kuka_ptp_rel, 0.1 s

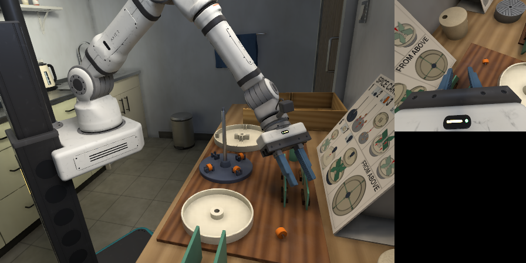R joints 64 47 99 -90 31 -45, 251 -645 102, -25 -66 -71, -90 43 -8, 36. Torso joints 528. Base. Camera -226 -860 428, 60 71 -38, 74 -67 -8

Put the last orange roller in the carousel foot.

PTP_REL {A1 1.69, A2 0.04, A3 0.47, A4 0.42, A5 -0.18, A6 -1.41}
